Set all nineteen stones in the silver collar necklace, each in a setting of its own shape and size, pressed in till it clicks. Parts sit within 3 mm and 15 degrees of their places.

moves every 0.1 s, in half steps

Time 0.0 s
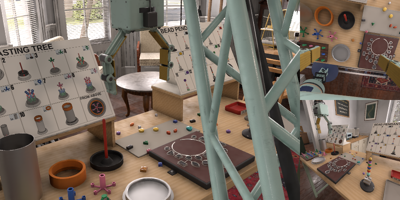C519 R491564464500600500576500565176e509419364

hold
B500497500
B500489500
B500478500
B499466500
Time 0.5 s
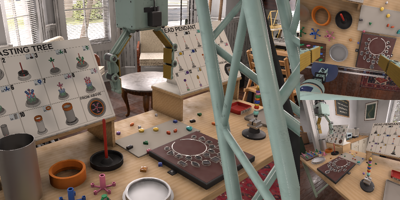C519 R495564468500600500576499565176e512419367

B499456500
B499448499
B499442499
B499437499
B500435500
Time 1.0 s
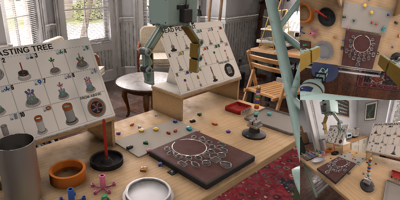C519 R518564486500600500576500564176e533419384

B500435500
B499437500
B499441499
B499448499
B499456500
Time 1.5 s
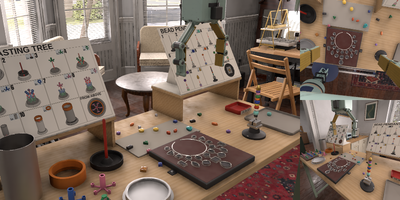C519 R542564506500600500577500564176e558419404

B500465500
B500475500
B500486500
hold
hold
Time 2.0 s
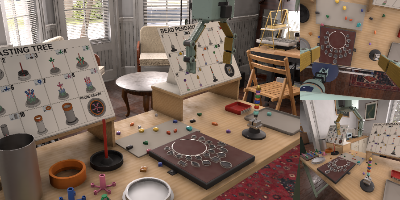C519 R549564512499600500577501564176e567419412

hold
hold
hold
hold
R486496500
R470492503
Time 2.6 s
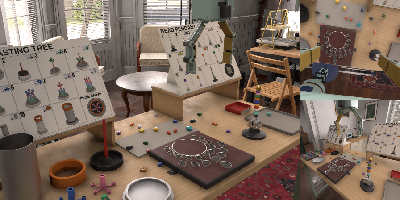C519 R548564511500600500577500564176e566419411

R441484503
R419476505
R405472505
R403472503
R411476504
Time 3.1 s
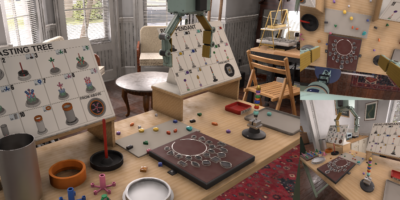C519 R528558512501600500577499564176e557420411

R423480503
R445486504
R466490502
R486494502
hold
